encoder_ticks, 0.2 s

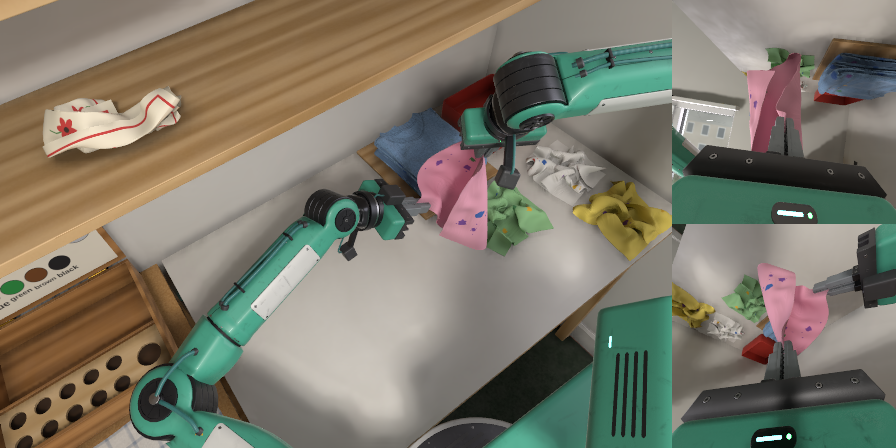R joints 148 37 -110 112 113 -94 96, 485 -186 368, 36 -21 -91, 51 86 0, 3. L joints 88 28 -78 103 117 -44 -29, 530 -108 226, -9 -88 -47, 100 -9 0, 2. Torso joints 474. Base. Camera 134 279 938, 52 -26 -81, -53 -84 -7
3735,2471,796,3326,3334,975,3145,3,3053,2367,1164,3224,3382,1548,1717,2,474,0,0,2048

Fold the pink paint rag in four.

3720,2495,819,3347,3314,1000,3067,0,3071,2383,1161,3236,3375,1529,1732,0,474,0,0,2048
